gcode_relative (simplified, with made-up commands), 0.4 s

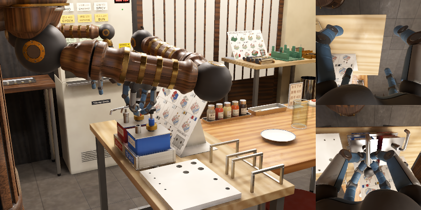R 462 85 213, 0 23 -97, 71 69 16, 19, tips 0 -20 177, 19 0 178, 0 19 177, -20 0 177. L 498 571 194, 1 -1 -100, -70 71 -1, 176, tips 0 98 179, 97 0 179, 0 -98 179, -98 0 179. Base. Camera -25 -1191 639, 39 87 -29, 91 -42 -2

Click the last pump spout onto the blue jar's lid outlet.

T1 G91 G1 X-2.5 Y3.0 Z-21.8 A0.3 B0.0 C0.2 S4.5
T2 G91 G1 X0.1 Y-0.5 Z0.2 A0.0 B0.0 C0.0 S176.1
